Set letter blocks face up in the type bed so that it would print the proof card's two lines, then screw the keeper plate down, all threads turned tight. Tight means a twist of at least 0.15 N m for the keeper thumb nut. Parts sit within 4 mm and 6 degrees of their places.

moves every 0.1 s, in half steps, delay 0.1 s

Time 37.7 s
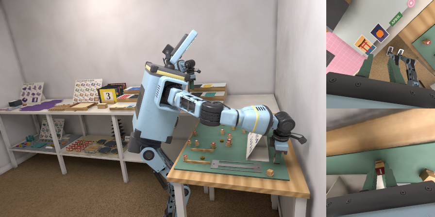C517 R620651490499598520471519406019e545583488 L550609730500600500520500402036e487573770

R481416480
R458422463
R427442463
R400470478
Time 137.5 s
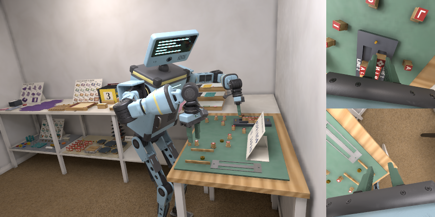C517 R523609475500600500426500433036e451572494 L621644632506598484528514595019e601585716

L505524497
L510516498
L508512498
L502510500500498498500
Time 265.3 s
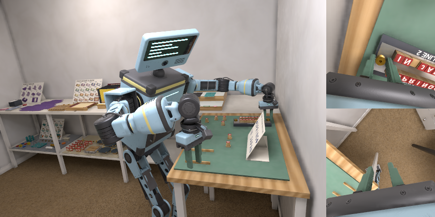C517 R517609426500600500427500432036e444572444 L662650613500600500400500492026e598591656

L502498500500386502500
L500500500500422500500
L498502500500470500474
hold
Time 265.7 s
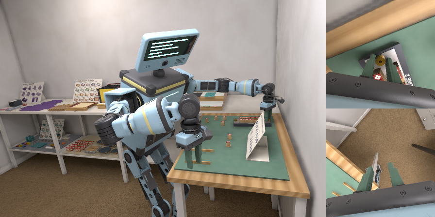C517 R517609426500600500427500432036e444572444 L662650613500600500420500439026e598591655

L500500500
hold
L500500500500504500500
L500500500500540500500
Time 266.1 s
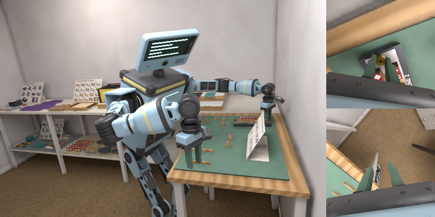C517 R517609426500600500427500432036e444572444 L662650613500600500420500440022e598591655

L500500500500588500500
L500500500500612500500
L500500500500616500500
L500500500500616498500
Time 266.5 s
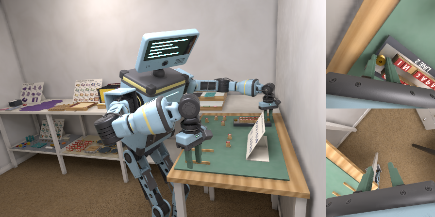C517 R517609426500600500427500432036e444572444 L662650613499600500401499512022e598591655

L498500499500616498500
L498500500500618498500
L498500500501618498500e501490504
L498500500501618498500
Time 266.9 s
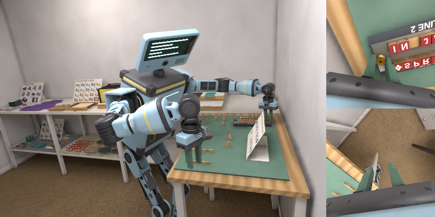C517 R517609426500600500427500432036e444572444 L662650613500600500447500585022e598590655

L498500500500618500500
L498500500500618500500
L498500500500616500500
L498500500500618500500
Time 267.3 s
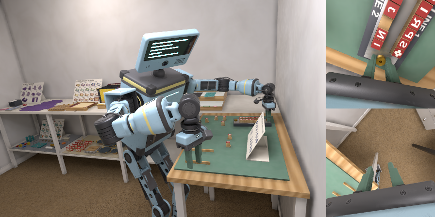C517 R517609426500600500427500432036e444572444 L662650613500600500532500595022e598590655

L498500500500618500500
L498500500500618498500
L498500500500618498500
L498500500502618500500
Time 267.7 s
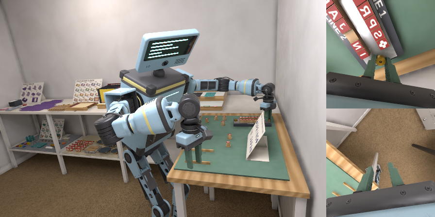C517 R517609426500600500427500432036e444572444 L662650613500600499594500534022e598590656

L498500500502616500500
L498500500501618498500
L498500500500618498500
L500500500500618500500e500492500
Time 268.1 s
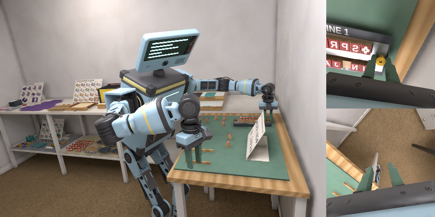C517 R517609426500600500427500432036e444572444 L662650613500600500586500449022e598589656

L500500500502618500500
L500500500501618498500
L500500500500618498500
L500500500500616500500
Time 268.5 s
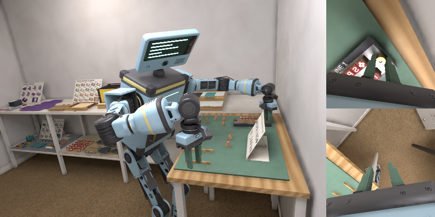C517 R517609426500600500427500432036e444572444 L662651613500600500513500401022e598588656

L500500500500612500500
L500500500500578500500
L500500500500532500500
hold
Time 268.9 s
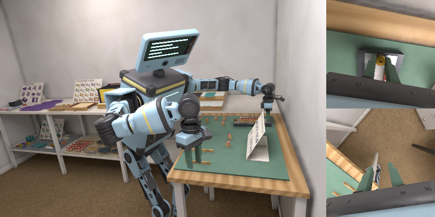C517 R517609426500600500427500432036e444572444 L662651613500600500458500409022e598589655

hold
L500500500500500500510
L500500500500500500505
L500500500500496500500
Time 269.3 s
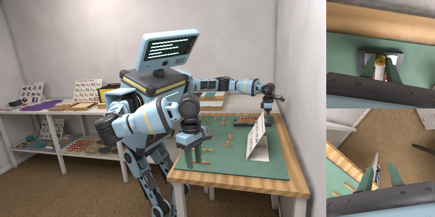C517 R517609426500600500427500432036e444572444 L662651613500600500458500409031e598589655

L500500500500460500500
L500500500500414500500
L500500500500388500500
L500498500500382500500
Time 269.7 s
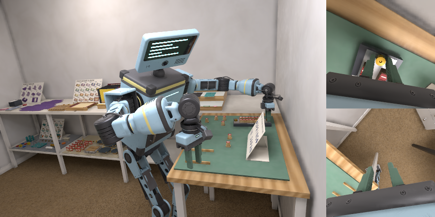C517 R517609426500600500427500432036e444572444 L662651613500600500511500401027e598589656

L500498500498382500500e500494502
L500500500498382500500
L500500500500384500500
L498502500500384502500
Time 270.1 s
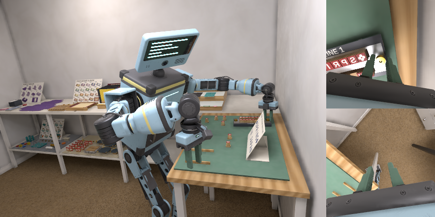C517 R517609426500600500427500432036e444572444 L662650613500600500584500446027e598589656

L500500500499382502500
L500500500498382500500
L500500500500384500500
L500500500500384500500
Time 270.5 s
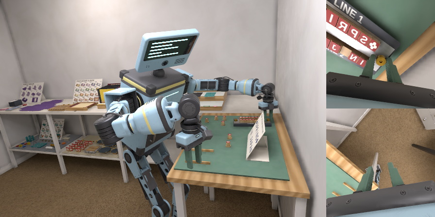C517 R517609426500600500427500432036e444572444 L662650613500600500595500531027e598589656

L500500500500382502500
L500500500500382502500
L500500500500382500500
L500500500500382500500e500496502
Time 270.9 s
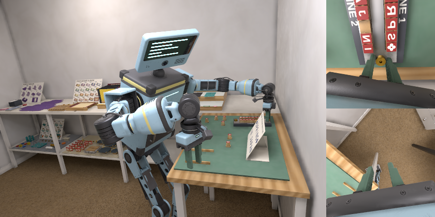C517 R517609426500600500427500432036e444572444 L662650613500600500535500594027e598590655

L500500502498382500500
L500498500498384500500
L500500500500382502500
L500500498500382502500
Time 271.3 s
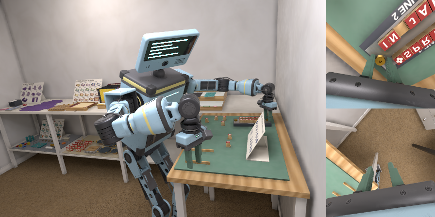C517 R517609426500600500427500432036e444573444 L662650613500600500449500586027e598590656

L500500498500382500500
L500500500500382500500
L500500502499382502500
L500500500499384502500
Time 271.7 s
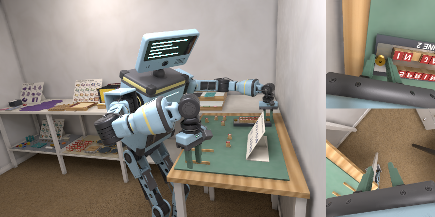C517 R517609426500600500427500432036e444573444 L662650613500600500401500514027e598591655

L500500500500384502500
L500500500500386500500e500496502
L500500500500422500500
L500500500500470500473
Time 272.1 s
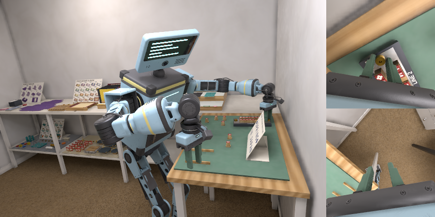C517 R517609426500600500427500432036e444573444 L662650613500600500419500442027e598591656

hold
L500500500
hold
L500500500500504500500
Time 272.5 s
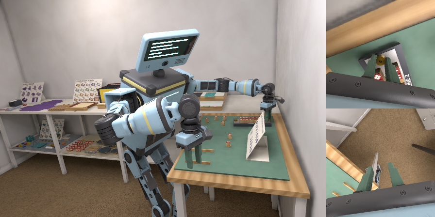C517 R517609426500600500427500432036e444573444 L662650613500600500420500440022e598591656

L500500500500540500500
L500500500500586500500
L500500500500612500500
L500500500500618500500
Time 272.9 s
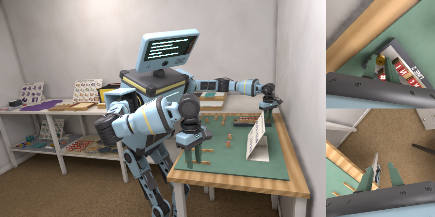C517 R517609426500600500427500432036e444573444 L662650613500600500401500490022e598591655

L500500500500618498500
L498500500500616498500
L498500500501616498500
L498500500501618498500
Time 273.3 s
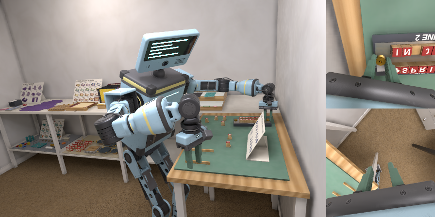C517 R517609426500600500427500432036e444573444 L662650613500600500429500571022e598591655

L498500500500618500500
L498500500500618500500
L498500500500618500500
L498500500500616500500e500492502
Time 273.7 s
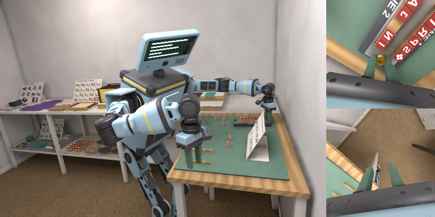C517 R517609426500600500427500432036e444573444 L662650613500600500511500599022e598590655

L498500500500618498500
L498500500500618498500
L498500500502618500500
L498500500502618500500
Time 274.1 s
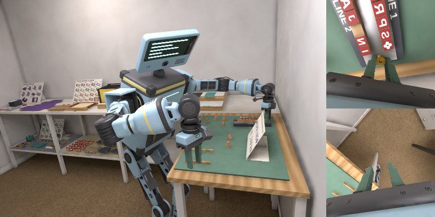C517 R517609426500600500427500432036e445573444 L662650613500600500584500554022e598589656

L498500500502618500500
L498500500500618498500
L498500500500616498500
L498500500500618500500
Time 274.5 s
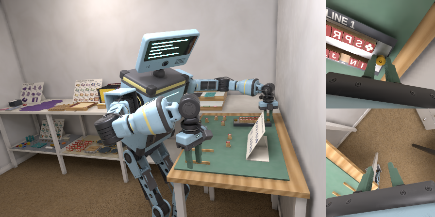C517 R517609426500600500427500432036e445573444 L662651613500600500595500469021e598589656

L500500500502620500500
L500500500501618498500e500492500
L500500500500616498500
L498502500500618500500
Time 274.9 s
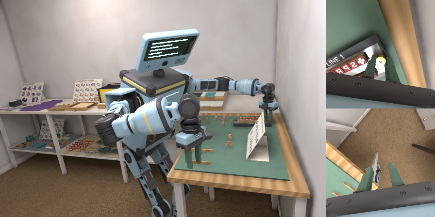C517 R517609426500600500427500432036e444572444 L662651613500600500535500406021e598588656

L498502500500618500500
L500502500500614500500
L500500500500578500500
L500500500500530500500
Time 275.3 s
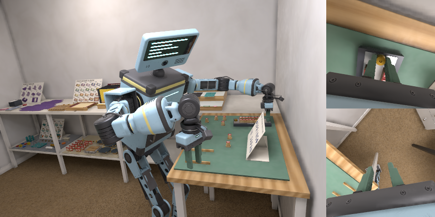C517 R517609426500600500427500432036e444572444 L662651613500600500460500408021e598588656

L500500500500506500500
hold
L500500500500500500510
L500500500500500500506
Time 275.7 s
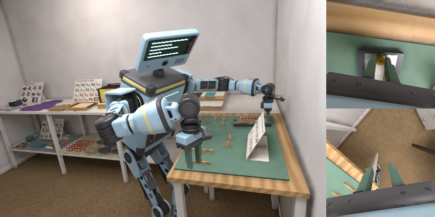C517 R517609426500600500427500432036e444572444 L662651613500600500458500409021e598588656

hold
hold
L500500500500496500500
L500500500500460500500
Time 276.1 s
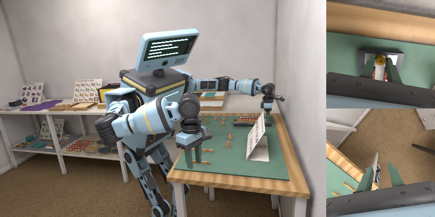C517 R517609426500600500427500432036e444572444 L662651613500600500459500409027e598588656

L500500500500414500500
L500500500500388500500
L500500500500384500500
L500500500500382500500
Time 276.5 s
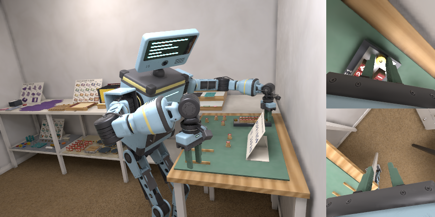C517 R517609426500600500427500432036e444572444 L662651613500600500533500405027e598589656

L500500500499382502500e502496500
L500500500499382502500
L500498500500382500500
L500498498500384500500
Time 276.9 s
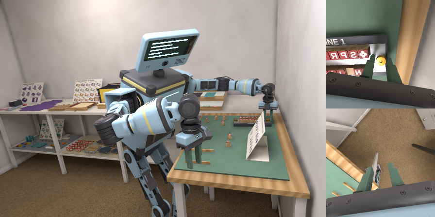C517 R517609426500600500427500432036e444573444 L662650613500600500594500466027e598589656

L500500500500382500500
L500502500500382500500
L500502500498384500500
L500500500498384500500
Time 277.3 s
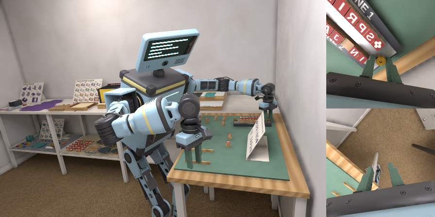C517 R517609426500600500427500432036e444572444 L662651613500600500586500551027e598590656

L500498500500382502500
L500500500500382502500
L500500500500382500500e502496500
L500500502500384500500
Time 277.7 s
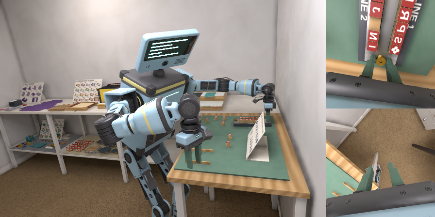C517 R517609426500600500427500432036e444572444 L662651613500600501514499599027e598590655

L500498500498382500500
L500500500499382502500
L500500500500384502500
L500502500500384500500
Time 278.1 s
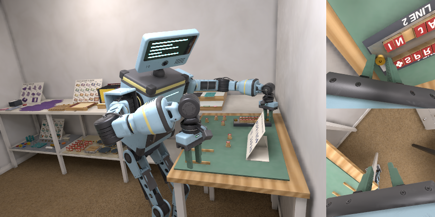C517 R517609426500600500427500432036e444572444 L662650613500600500432500573027e598590655

L500502500500382500500
L500500500500384502500
L500498500499384502500
L500500500500382500500
